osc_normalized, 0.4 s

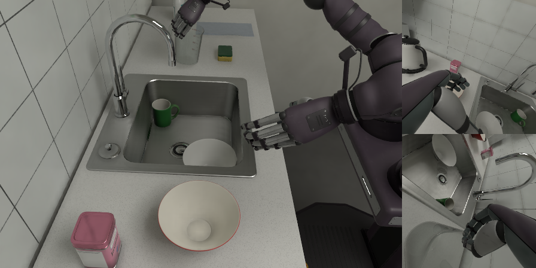R 783 -480 331, 48 -32 -81, 35 92 -16, 0, tips 16 42 138, 20 55 140, 4 51 140, -12 47 135, -27 52 121. L 520 165 437, 39 -67 -63, -82 -57 10, 114, tips 15 24 137, 21 -109 141, 4 -109 141, -13 -110 136, -28 -111 118. Camera 654 709 870, 3 -74 -67, -100 -5 1

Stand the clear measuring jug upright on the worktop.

[-0.001, 0.000, -0.128, 0.000, 0.000, 0.000, 1.00, 0.000, 0.000, 0.000, 0.000, 0.000, 0.000, 0.000, 0.000, 0.000, 0.000, 0.000, 0.000, 0.000, 0.000, 0.000, -0.002, 0.001, 0.001, 0.000, 0.000, 0.000, -1.00, 0.000, 0.000, 0.000, 0.000, 0.000, 0.000, 0.000, 0.000, 0.000, 0.000, 0.000, 0.000, 0.000, 0.000, 0.000]
